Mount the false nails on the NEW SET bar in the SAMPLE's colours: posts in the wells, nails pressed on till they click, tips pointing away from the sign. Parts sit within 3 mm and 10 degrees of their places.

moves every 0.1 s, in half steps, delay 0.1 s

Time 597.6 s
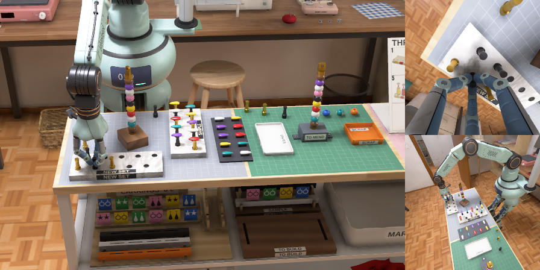C532 R427725575500600500596500529006t500490646i509506647m490506646e431617649

R500482500t500494500i505503500m496503500
R500466502t500485500i512507499m488507500
R498456506t500488500i510505500m490506500
R494452516i507503500m495503500
R485458536
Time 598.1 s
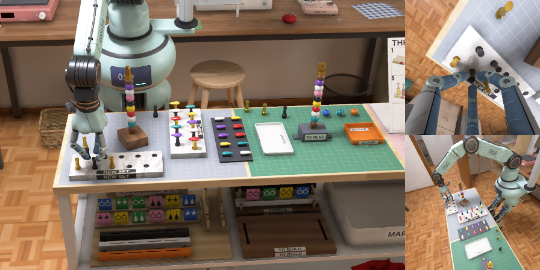C532 R426717576500600500596500529031t500477647i520512647m479512646e431610652

R477468556
R470482575502502500500
R466494585
R466508583502502500500
R470520573500502500500
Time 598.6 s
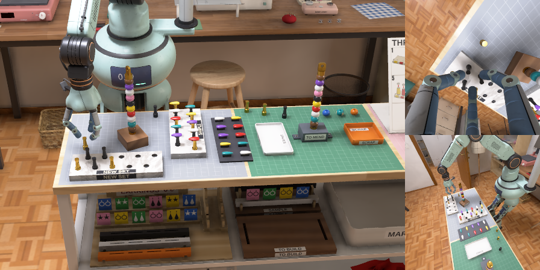C532 R419711594500600500596500528032t500476646i521512647m480512646e427594663

R479536556
R487546536502502500500
R492546518
R498540506
R500532500
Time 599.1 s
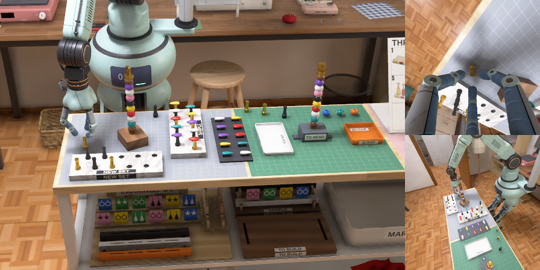C532 R414722605500600500597500526032t500476646i521512647m480512646e425596662

R500522500
R500514500
R500510500
hold
hold
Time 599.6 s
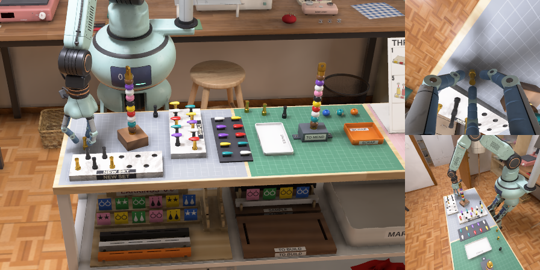C532 R414727605500600500597500526032t500476646i521512647m480512646e425598660

hold
R500502498t500505500i495498500m504498500
R502506498
Rt500505500i495497500m504498500
Rt500505500i495497500m504498500
Rt500505500i495497500m504498500
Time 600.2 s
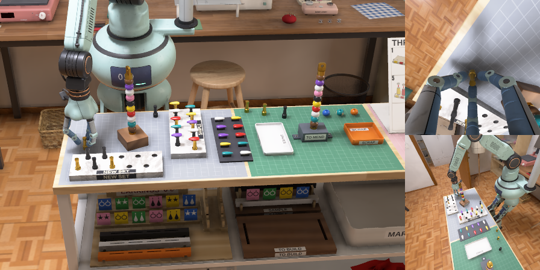C532 R414728605500600500597500526021t500482646i516509647m484510646e425599660

Rt500505500i495497500m504498500
Rt500505500i495497500m504497500
Rt500505500i495497500m504497500
Rt500505500i495497499m504497500
Rt500499500i499499499m504498500
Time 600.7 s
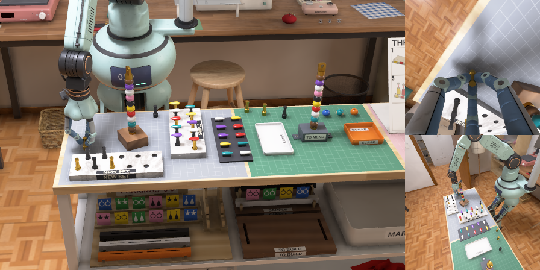C532 R414728605500600500597500526007t500489647i509506647m489506647e425599660

Rt500501499i497498498m502499499
Rt500508496i490494494m508495495
R500496500t500513493i484491490m513492491
R500480500
R502460498t500511494m513493492
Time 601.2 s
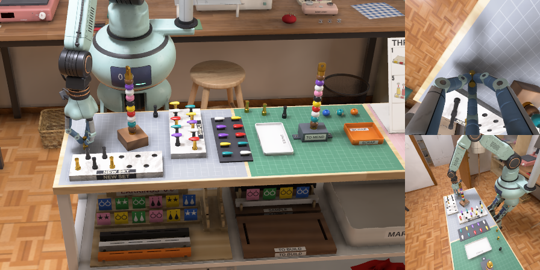C532 R414726605500600500597500526004t500490646i508505646m491505646e425598661

R508438494
R518424490
R532430481
R549448471
R569468461m513492492
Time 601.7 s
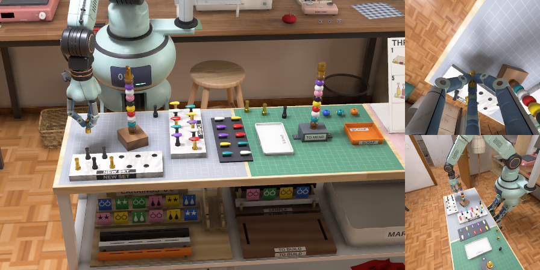C532 R422708601500600500597500526004t500490646i508505646m491505646e429590666

R581486454
R581502454
R573514459
R555524469498498498500
R536534479
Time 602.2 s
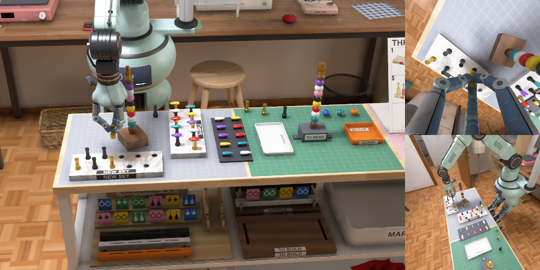C532 R441709590500600500596500527004t500490646i508505646m491505646e438597660

R518540490i486491492
R506542498
R500534500
R498524500i486491491
R500514500
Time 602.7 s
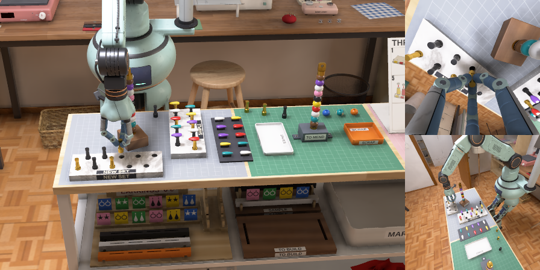C532 R444719589501600500596499527004t500490646i508505647m491505646e439603656

R500510500
hold
R500502500
hold
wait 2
R500504502
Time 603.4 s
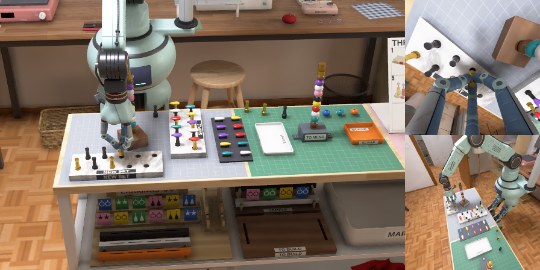C532 R444720589501600500596499527004t500490646i508504647m491505646e439603656

R500508504
R500508502
R502506500
R500508500
R500510500
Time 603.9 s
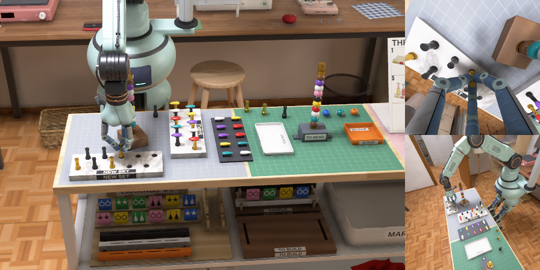C532 R444723589501600500596499527004t500490646i508504647m491505646e440604655

R500510500
R500510500
R500508500
R500504500
hold
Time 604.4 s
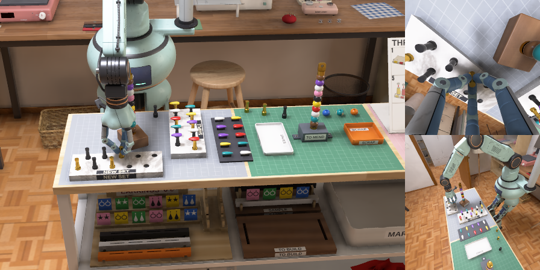C532 R444725589501600500596499527004t500490646i508504647m491505646e440606655

hold
Rt500508496i490493494m509494494
Rt500502499i497498498m503498498
R500498500t500499500i501501500m499501500
R500496500t500497500i503502500m497502500
R500480500t500495500i505503500m496503500
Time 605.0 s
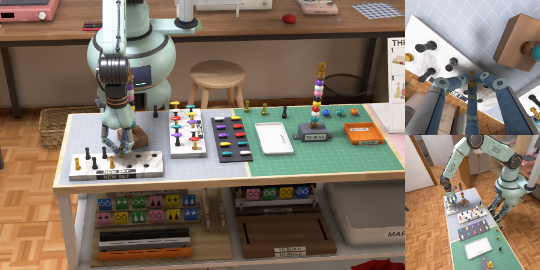C532 R444724589501600500596499527008t500488646i510506647m489506646e440605655

R502462500t500486500i513508499m489507500
R510452496t500489500i511506500m491506500
R522454490t500494500i507504500m494504500
R548462479t500499500
R573472471
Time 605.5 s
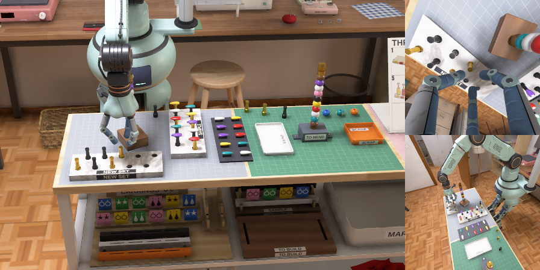C532 R450713587501600500596499527032t500476646i521512647m480512646e442601658

R591486466
R599494462500500502500
R601500462
R603500466
R604502480
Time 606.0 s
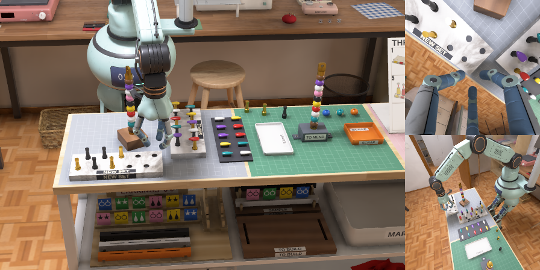C532 R476711577499600500596501527032t500476647i521512647m480512646e455613653

R604502496
R602500516
R599500534
R591500550
R587500562
